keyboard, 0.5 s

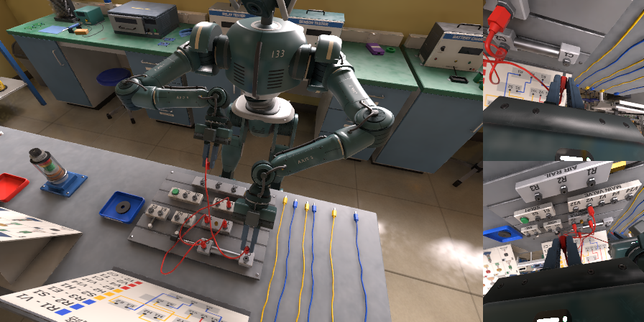R -100 545 479, -17 77 -62, 96 0 -26, 13. L 25 614 240, -18 75 -63, 96 0 -27, 13. Base. Camera 710, 1 74 67, 100 -1 0

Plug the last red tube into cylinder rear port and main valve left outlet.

R> x13 L> a1 f10 s5 x13
